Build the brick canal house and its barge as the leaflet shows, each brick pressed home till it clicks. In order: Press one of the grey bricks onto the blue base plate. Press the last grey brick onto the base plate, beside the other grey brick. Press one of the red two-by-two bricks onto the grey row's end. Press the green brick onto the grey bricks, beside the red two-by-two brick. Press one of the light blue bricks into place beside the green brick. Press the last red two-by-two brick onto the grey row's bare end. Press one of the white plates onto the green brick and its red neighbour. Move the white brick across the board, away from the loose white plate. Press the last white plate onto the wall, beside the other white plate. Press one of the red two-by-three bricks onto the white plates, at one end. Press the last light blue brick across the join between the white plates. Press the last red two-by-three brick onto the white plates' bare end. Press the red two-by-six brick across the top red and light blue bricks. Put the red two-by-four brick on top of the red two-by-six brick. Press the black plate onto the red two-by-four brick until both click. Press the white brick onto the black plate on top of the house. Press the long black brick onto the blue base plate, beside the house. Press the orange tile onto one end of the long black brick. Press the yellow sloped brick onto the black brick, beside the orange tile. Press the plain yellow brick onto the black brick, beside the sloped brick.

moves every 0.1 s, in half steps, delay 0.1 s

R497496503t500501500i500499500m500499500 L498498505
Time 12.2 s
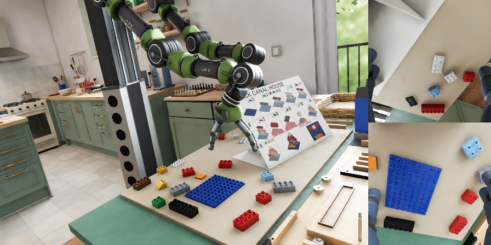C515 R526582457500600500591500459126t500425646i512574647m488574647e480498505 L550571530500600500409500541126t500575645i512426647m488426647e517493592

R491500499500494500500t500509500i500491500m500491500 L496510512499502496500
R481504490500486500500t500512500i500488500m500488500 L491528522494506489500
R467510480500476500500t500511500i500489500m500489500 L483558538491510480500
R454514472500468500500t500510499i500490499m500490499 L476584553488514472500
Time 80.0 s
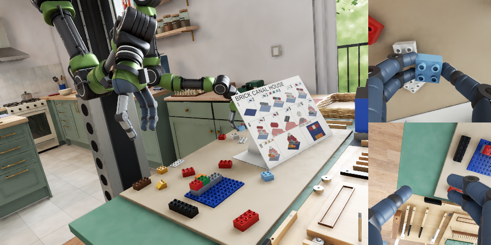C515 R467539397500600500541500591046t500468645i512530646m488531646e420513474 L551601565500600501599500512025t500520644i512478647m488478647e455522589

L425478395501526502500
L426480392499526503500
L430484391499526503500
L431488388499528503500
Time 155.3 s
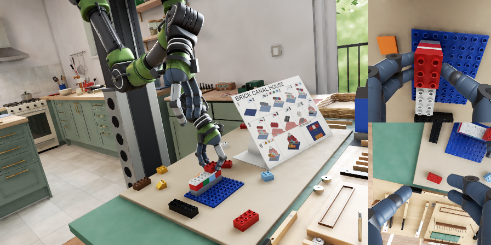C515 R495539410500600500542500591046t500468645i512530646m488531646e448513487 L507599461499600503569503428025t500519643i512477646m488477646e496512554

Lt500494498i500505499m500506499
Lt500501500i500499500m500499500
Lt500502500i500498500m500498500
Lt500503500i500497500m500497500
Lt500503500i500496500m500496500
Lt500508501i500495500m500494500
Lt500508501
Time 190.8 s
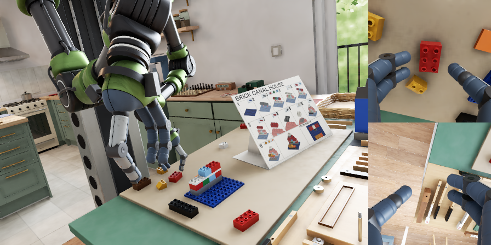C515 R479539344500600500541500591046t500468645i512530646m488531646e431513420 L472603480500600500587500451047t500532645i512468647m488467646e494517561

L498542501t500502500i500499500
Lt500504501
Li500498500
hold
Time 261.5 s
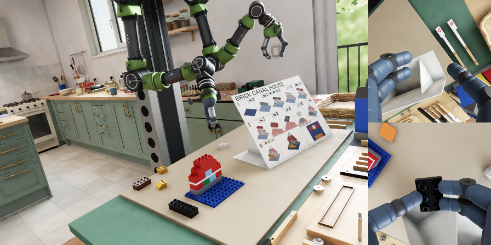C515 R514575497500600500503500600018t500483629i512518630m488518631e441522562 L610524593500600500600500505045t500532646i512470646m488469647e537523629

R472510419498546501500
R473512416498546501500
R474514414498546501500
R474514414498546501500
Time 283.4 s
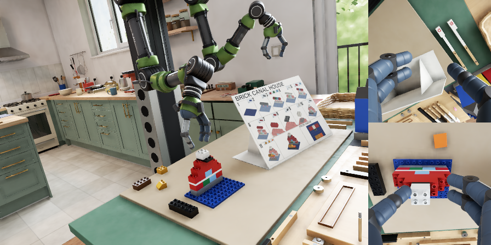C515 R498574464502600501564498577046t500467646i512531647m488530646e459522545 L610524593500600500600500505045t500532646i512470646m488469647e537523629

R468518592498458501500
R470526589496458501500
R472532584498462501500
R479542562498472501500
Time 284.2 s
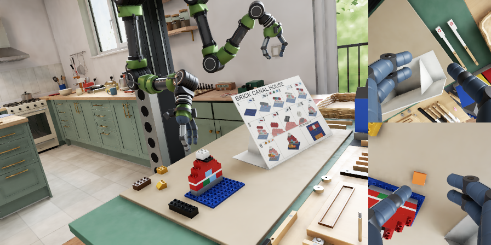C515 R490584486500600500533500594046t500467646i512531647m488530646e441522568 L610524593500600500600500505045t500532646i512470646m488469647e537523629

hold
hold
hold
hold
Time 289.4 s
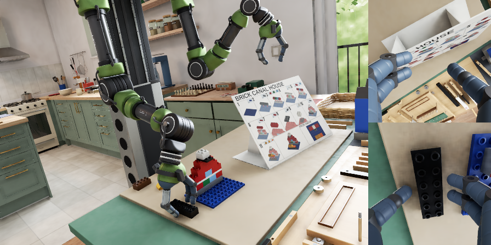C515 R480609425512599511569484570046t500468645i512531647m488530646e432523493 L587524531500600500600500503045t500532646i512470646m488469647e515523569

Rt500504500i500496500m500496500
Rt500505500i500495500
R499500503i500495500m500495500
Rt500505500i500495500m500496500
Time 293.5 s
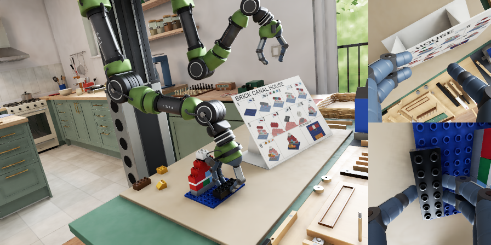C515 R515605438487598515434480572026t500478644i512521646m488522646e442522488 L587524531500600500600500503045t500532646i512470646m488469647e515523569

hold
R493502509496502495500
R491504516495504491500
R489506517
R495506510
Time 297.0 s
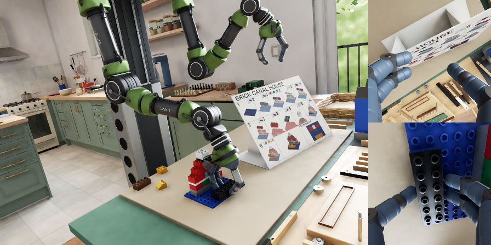C515 R514609440490599513435484574035t500476643i512527647m488528647e439523490 L587524531500600500600500503045t500532646i512470646m488469647e515523569

R500450500506500506500
Ri500501500
R498492501t500498502
Rt500497502
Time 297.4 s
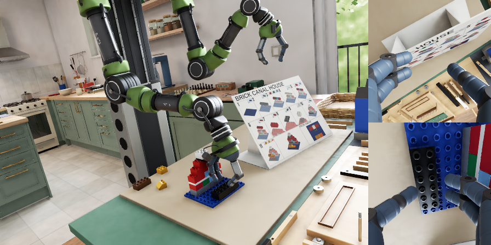C515 R514602440487598516435480573034t500477642i512528647m488528647e439523490 L587524531500600500600500503045t500532646i512470646m488469647e515523569

R498498501
Rt500500502i500495500m500496500
R498500501t500502502m500495500
Ri500494500m500495500
Rt500504500i500494500m500495500
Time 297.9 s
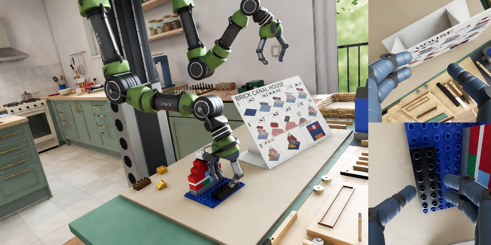C515 R514602440487598516435480573033t500474645i512525647m488525647e439522490 L587524531500600500600500503045t500532646i512470646m488469647e515523569

R498500501t500506500i500494500m500495500
Rt500506500i500494500m500495500
Rt500505500i500494500m500495500
Rt500506500i500494500m500495500
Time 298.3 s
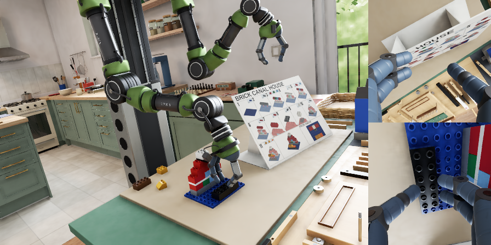C515 R514602440487598516435480573022t500480646i512518647m488519647e440522490 L587524531500600500600500503045t500532646i512470646m488469647e515523569

Rt500506500i500494500m500495500
Rt500505500i500494500m500495500
Rt500506500i500494500m500495500
Rt500501500i500494500m500495500
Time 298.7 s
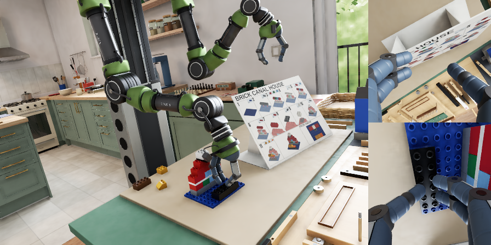C515 R514602440487598516435480573009t500487646i512512647m488514647e439522490 L587524531500600500600500503045t500532646i512470646m488469647e515523569

Ri500494500m500495500
Rm500495500
R501500504m500494500
R516502516t500507497i500495497m500496498
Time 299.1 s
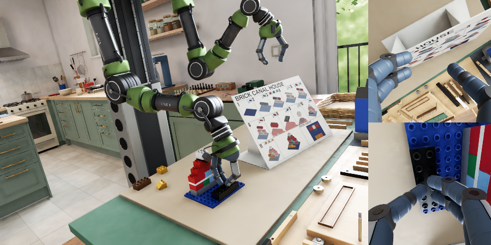C515 R514602440487598516435480573002t500488646i512505647m488508647e439522490 L587524531500600500600500503045t500532646i512470646m488469647e515523569

R529504528t500516493i500489494m500490495
R528510526t500523488i500483491m500485492
R516516516m500487493
R502524506t500510495i500491496m500493497
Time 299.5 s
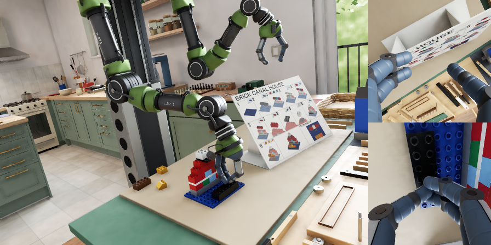C515 R518603443487598516435479573000t500496643i512501645m488502644e441522489 L587524531500600500600500503045t500532646i512470646m488469647e515523569

R497528503t500503499i500497498m500499499
R492538507t500503499i500494497m500497498
R490544508t500500501i500497499m500499499
R490544508t500496503i500498501m500500501
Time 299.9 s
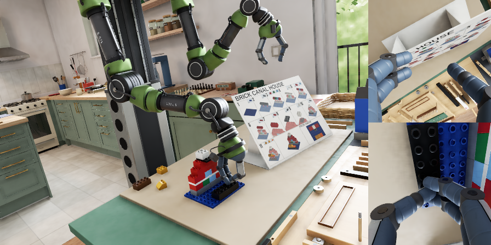C515 R519605443488598515435480573000t500500640i512501644m488503644e443522488 L587524531500600500600500503045t500532646i512470646m488469647e515522569

R491544505
R493544505
R494544502
hold
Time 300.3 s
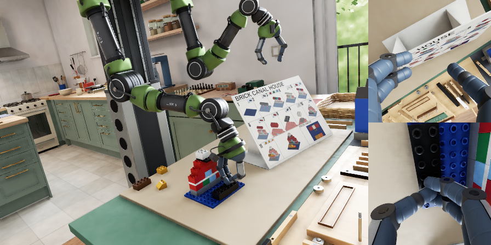C515 R519605443488598515435481574000t500500640i512502644m488504644e444522488 L587524532500600500600500503045t500532646i512470646m488469647e515522569

R502504495500500500500 L504502494
hold
hold
hold
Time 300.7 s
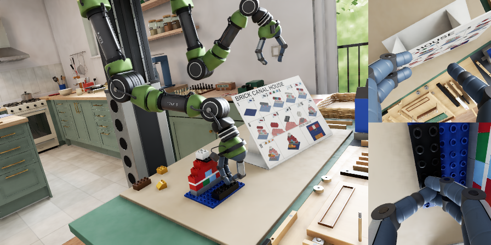C515 R520604443487598515435480574000t500500641i512503645m488505645e444522488 L587524532500600500600500504045t500532646i512470646m488469647e515523569

hold
R498506501
R496504501
R496502501
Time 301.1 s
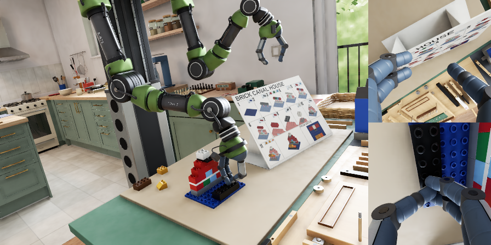C515 R520604443487598515435480574000t500500641i512503646m488505646e444522488 L587524531500600500600500504045t500532646i512470646m488469647e516523569

Rt500497501
R496500501t500498501i500496498m500497499
R496498501t500499500
R496498501
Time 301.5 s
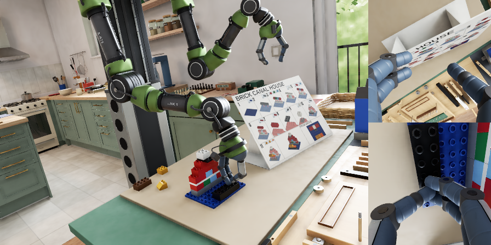C515 R520604443487598515435480574000t500498641i512502646m488504645e443522488 L588524531500600500600500503045t500532646i512470646m488469647e515523569

R494494502t500495502i500501500m500501500
R493488505503500501500t500495502
R494494506
R495504504
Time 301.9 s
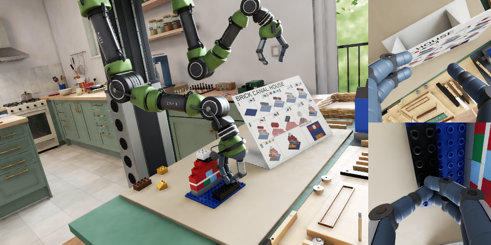C515 R519603443487598515435480574000t500495643i512502646m488504645e442522489 L588524531500600500600500503045t500532646i512470646m488469647e515523569

R495520504
R497530503
R495540504t500499500i500499500m500499500
R492550507t500508497i500492498m500492497
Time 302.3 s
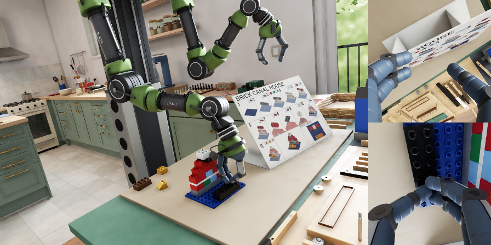C515 R519604443487598515435480574000t500495643i512504645m488505645e443522489 L587524531500600500600500503045t500532646i512470646m488469647e515522569

R492554507t500511495i500489497m500490496
R495552504t500511495i500489498m500490497 L504502492
R504504494500500500500t500511494i500489498m500490497
Rt500512494i500488498
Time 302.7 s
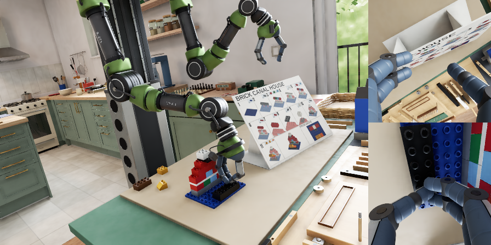C515 R519604444487598514435481574000t500497642i512502642m488503643e443522488 L586523532500600500600500503045t500532646i512470646m488469647e515522569

Rt500513494i500487497m500489496
R501506497502500499500t500513493i500488495
Rt500512494i500487494m500489495
R494500502t500509494i500489494m500490495
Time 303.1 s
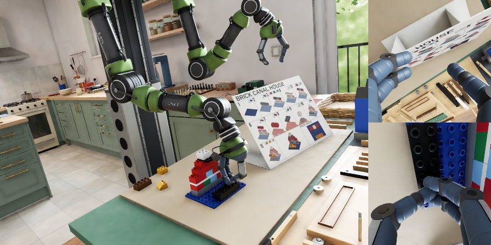C515 R520605443486598515435480574000t500500641i512501645m488503644e443522488 L588524530500600500600500503045t500532646i512470646m488469647e516523569

R494500502t500511494i500488494m500489495
R496494501t500512493i500488494
R495486498t500513492i500487493m500488494
R480484486t500514492
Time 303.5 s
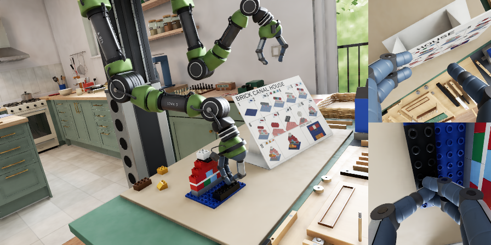C515 R519604443487598515435480574000t500498642i512500644m488502644e443522488 L587524531500600500600500504045t500532646i512470646m488469647e515523569

R463486473t500515492i500487493m500487494
R451494464t500515491i500486492m500487493
R450502460t500516491
R465512472
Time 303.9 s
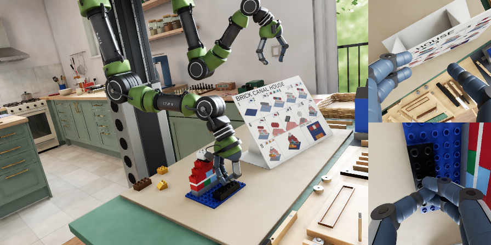C515 R515602439487598515435480574000t500499642i512499644m488501644e440522489 L587524531500600500600500503045t500532646i512470646m488469647e515523569

R482520485m500487493
R495526498t500511494i500490495m500491495
R496530501t500504498i500495498m500496498
R494538506t500504498
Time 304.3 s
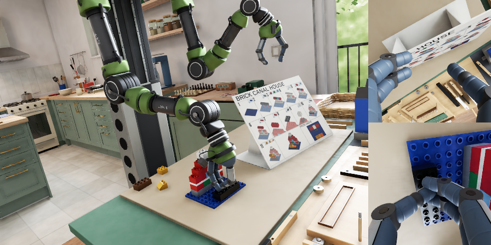C515 R511604435487598515435480574000t500499642i512499644m488501644e439522489 L587524531500600500600500503045t500532646i512470646m488469647e515523569

R492546507
R493544509t500505498i500493497m500494499
R493542509m500495499
R492526507t500500501i500495500m500498501
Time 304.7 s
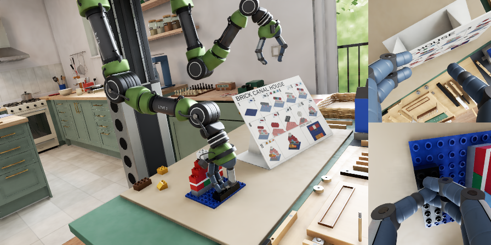C515 R511605435488598514435481574000t500500640i512501644m488501643e440522488 L587524532500600500600500503045t500532646i512470646m488469647e515522569

R494510506t500496503i500498501m500501502
R494494506
R500482511m500502502
R530482536t500499501i500499500m500500501
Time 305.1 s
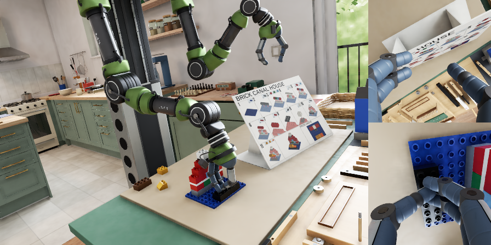C515 R511605435487598515435480574000t500498642i512501645m488502644e440523489 L587524531500600500600500503045t500532646i512470646m488469647e515523569

R557488559t500501500i500498499
R553502555t500502499i500497498m500498499 L496498506
R530514532t500503499m500497499
R508524510t500504498i500496498m500496498
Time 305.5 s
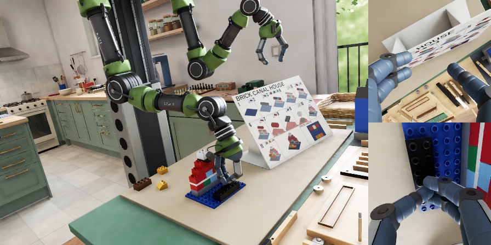C515 R518603443486598515435480574000t500497643i512501645m488503645e442522489 L587524531500600500600500504045t500532646i512470646m488469647e515523569

R499528503t500504498i500495498m500496498
R494538502t500505498m500495499
R493544505t500503499i500496499m500496500
R493544505t500496502i500502501m500501503
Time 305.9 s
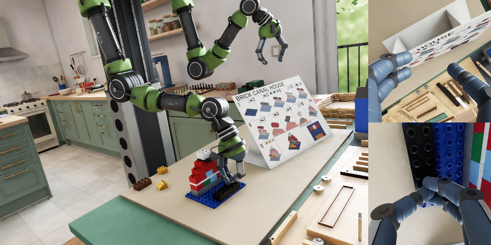C515 R519604444487598515435480574000t500498642i512500644m488504643e443522488 L587524532500600500600500503045t500532646i512470646m488469647e515522569

R492540503t500499500i500499500m500497502
R494528502t500507496i500494497m500492499
R494514502t500508496i500493497m500491499
R496498501t500509496
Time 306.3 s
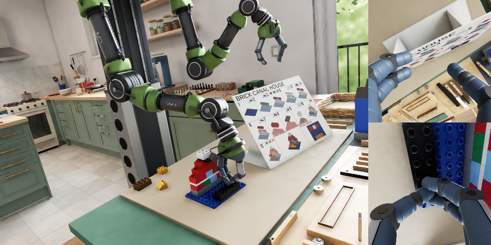C515 R519605444488598515435481573000t500498642i512499644m488504642e443522488 L587524532500600500600500503045t500532646i512470646m488469647e515522569

R496484501t500509496i500492497m500490499
R498484501t500510495i500491495m500490497
R496486501i500490495m500490496
Rt500511493i500489494m500490495
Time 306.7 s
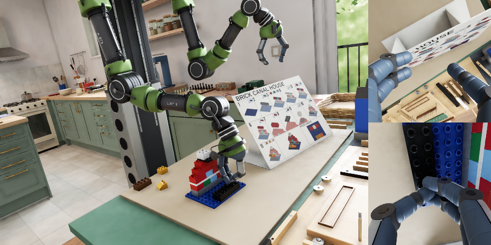C515 R519603444487598516435480573000t500498642i512500645m488502644e442522489 L588524531500600500600500504045t500532646i512470646m488469647e516523569

Rt500512493
Rt500513493i500489494m500489495
Rt500507496i500493496m500493497
Rt500501500i500498499m500499500
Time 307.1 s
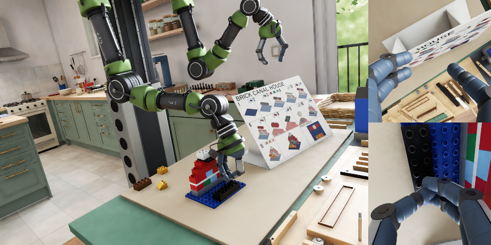C515 R519602444487598515435480574000t500499642i512500644m488501644e442522489 L587524531500600500600500504045t500532646i512470646m488469647e515523569

R499500498t500495502i500503501m500504501
R499500498t500495502m500504501
Ri500503501m500503501
R498500501
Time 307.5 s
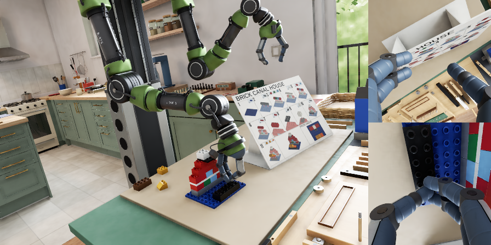C515 R519602443487598515435480574000t500496643i512501645m488504645e442522489 L588524531500600500600500503045t500532646i512470646m488469647e515523569

Rt500497501
L498500501
hold
Rt500496501i500504501
Rt500493501i500508501m500504500
Rt500490501i500512501m500509501
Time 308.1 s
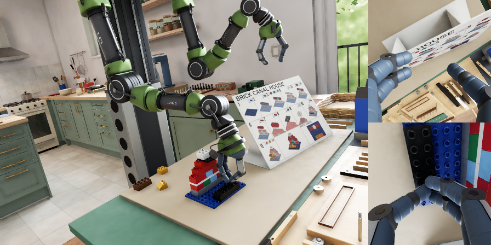C515 R519602443487598515435480574000t500492644i512504646m488505646e442522489 L588524531500600500600500503045t500532646i512470646m488469647e515523569

Rt500491501i500512501m500509501
Ri500508501
hold
R501488497t500500501i500501500
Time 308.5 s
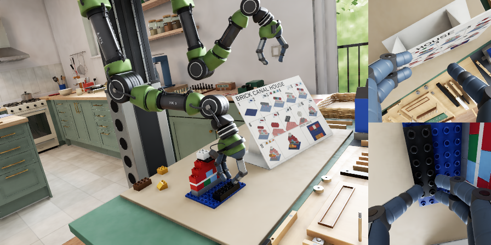C515 R519602443487598515435480574015t500483645i512516647m488514647e442522489 L587524531500600500600500503045t500532646i512470646m488469647e515523569

R506466492
R514444485i500499500
R522428478t500501500
R525422474
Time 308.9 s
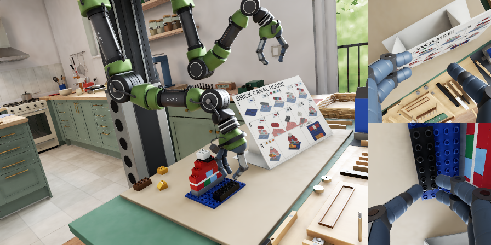C515 R521596442487598515435480574016t500483646i512516647m488515647e442522489 L587524531500600500600500503045t500532646i512470646m488469647e515523569

R528418471
R521432476
R512460485
R502484495
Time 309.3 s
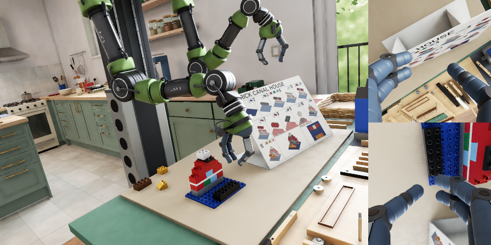C515 R525584437487598515435480574015t500483646i512515647m488515647e446521486 L588524531500600500600500503045t500532646i512470646m488469647e515523569

hold
hold
hold
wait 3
R499498503
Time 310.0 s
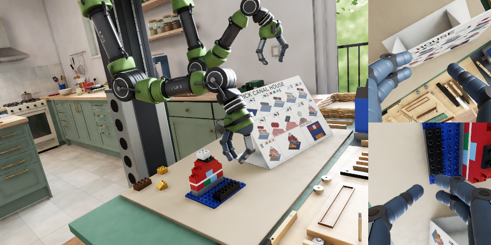C515 R525583437487598515435480574015t500483646i512515647m488515647e447521486 L587524531500600500600500503045t500532646i512470646m488469647e515523569

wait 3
Rt500497501i500502501m500503501
Rt500483505i500516504m500517504
Rt500463505i500533504m500538505
Rt500450500i500549500m500544501
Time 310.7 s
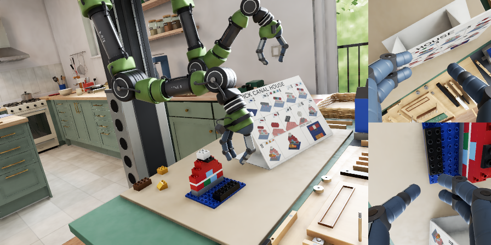C515 R526582437487598515435480574032t500474649i512523650m488524650e447521486 L587524531500600500600500503045t500532646i512470646m488469647e515523569

Rt500460496i500540497m500543496
Rt500474494i500529494m500528494
Ri500514496
hold
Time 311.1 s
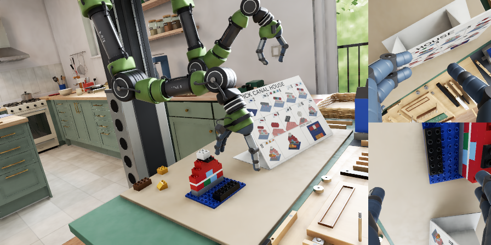C515 R526582437487598515435480574125t500428647i512569648m488571648e447521486 L587524531500600500600500503045t500532646i512470646m488469647e515523569

hold
R486480515496514501500t500508500i500492500m500492500
R477460531492530501500t500512500i500488500m500488500
R463436551488548502500t500511500i500489500m500489500
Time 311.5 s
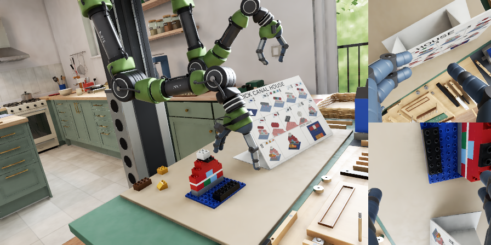C515 R525581438487598515439480577123t500429646i512569647m488569647e447521486 L588524531500600500600500503045t500532646i512470646m488469647e515523569

R457420564486558503500t500510499i500490499m500490499
R450416570485566501500t500511500i500490500m500489500
R447424574485572501500t500511500i500489500m500489500
R446448576485574501500t500512500i500488500m500488500
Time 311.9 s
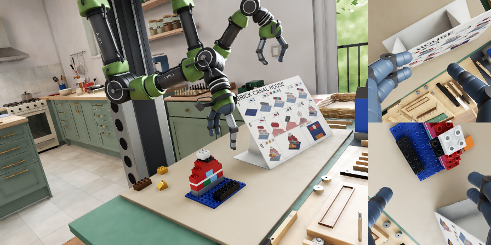C515 R517568449491599510469488594095t500444646i512555647m488555647e439523492 L587524531500600500600500503045t500532646i512470646m488469647e515523569

R446474576487576500500t500511497i500489497m500489497
R447508578489576500500t500511494i500489493m500489493
R447536578489576498500t500513487i500488487m500487487
R444560577489576498500t500513486i500488486m500488486
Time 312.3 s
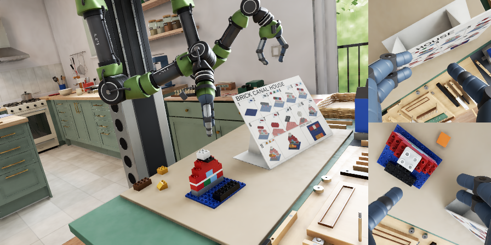C515 R508564462496600505515495599066t500458642i512540642m488540642e431523496 L588524531500600500600500503045t500532646i512470646m488469647e515523569

R445576574490572497500t500511490i500489491m500489491
R454586563492562496500t500501500i500500499m500500499
R464590549495550498500t500506498i500497499m500497499
R477592531497532499500t500502499i500497499m500497499
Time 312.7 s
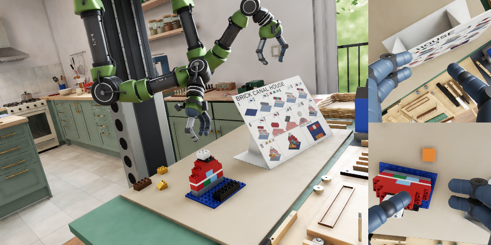C515 R500578474499600500553500585046t500468632i512531633m488530632e424523497 L587524531500600500600500503045t500532646i512470646m488469647e515523569

R487588517499518498500t500501497i500498498m500498498
R494576506t500503499i500498499m500498499
R497560503t500501500
R498536501
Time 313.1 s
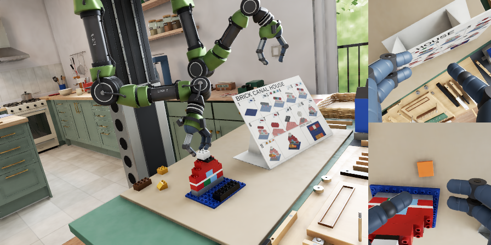C515 R498593477500600499562501578039t500472630i512528631m488528631e423523497 L588524531500600500600500503045t500532646i512470646m488469647e515523569

Ri500499500m500499500
hold
hold
R495532498
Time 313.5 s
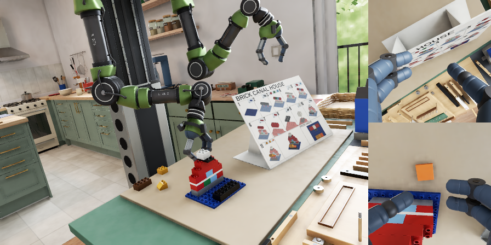C515 R498596477500600499562501578038t500472630i512527631m488527631e424523497 L587524531500600500600500503045t500532646i512470646m488469647e515523569

R494564494
R492584490502500499500
R493580492
R494568496
